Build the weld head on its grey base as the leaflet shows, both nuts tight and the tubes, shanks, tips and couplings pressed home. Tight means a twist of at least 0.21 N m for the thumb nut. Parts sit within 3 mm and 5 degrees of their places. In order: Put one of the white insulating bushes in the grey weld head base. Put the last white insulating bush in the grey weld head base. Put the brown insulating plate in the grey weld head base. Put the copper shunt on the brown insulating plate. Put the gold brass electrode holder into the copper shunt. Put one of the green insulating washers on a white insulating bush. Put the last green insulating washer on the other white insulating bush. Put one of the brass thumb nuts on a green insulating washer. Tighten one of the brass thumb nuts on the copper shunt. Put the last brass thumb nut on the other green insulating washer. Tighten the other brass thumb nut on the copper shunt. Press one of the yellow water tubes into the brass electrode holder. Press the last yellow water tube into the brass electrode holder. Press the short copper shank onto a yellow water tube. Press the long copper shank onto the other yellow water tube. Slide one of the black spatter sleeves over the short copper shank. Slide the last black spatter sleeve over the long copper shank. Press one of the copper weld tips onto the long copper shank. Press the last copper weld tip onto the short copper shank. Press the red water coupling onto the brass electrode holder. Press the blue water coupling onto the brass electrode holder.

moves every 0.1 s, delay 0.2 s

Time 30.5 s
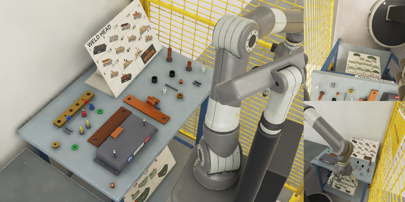C549 R626782524500600500456500410153t500408676i530590678m500590678r470590678e558677462

hold
Ri500503499r500503499
Ri500513494r500513494
Ri500521490r500521490
Ri500528482r500528482
Ri500521485r500521485
Ri500512490r500512490
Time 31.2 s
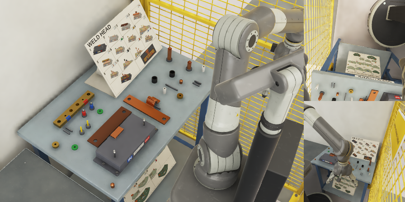C549 R626782524500600500456500410153t500408676i530611668m500590678r470611668e558677462

hold
Ri500508494r500508494
Rt500501500i500507494m500499500r500507494
R496500502500498500500t500509500m500491500
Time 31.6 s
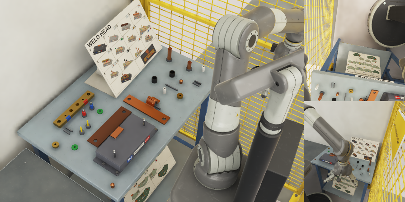C549 R626782524500600500456500410153t500407676i530619662m500590678r470619662e558677462

R489500505500496500500t500512500m500488500
R481500509500493500500t500511500m500489500
R473500512499490500500t500509499m500490499
R465501516499487500500t500508499m500489499
